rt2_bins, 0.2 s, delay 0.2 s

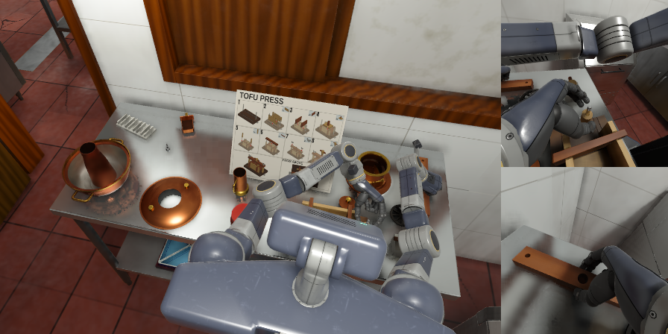R 722 -393 19, 33 -1 -94, -2 -100 0, 34, tips 14 21 124, 23 70 125, 6 71 125, -10 40 59, -21 40 54. L 438 -169 129, -70 -1 -71, -1 100 0, 37, tips 15 -21 125, 23 -73 126, 6 -73 125, -10 -40 66, -22 -40 59. Base. Camera -220 38 1179, 59 17 -79, 25 -97 -2

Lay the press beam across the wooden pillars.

0 128 128 158 129 129 149 204 128 128 128 128 128 128 128 128 128 127 129 128 128 129 127 127 128 154 128 128 128 158 128 128 128 128 128 128 128 128 128 128 128 128 128 128 128 128 128 128
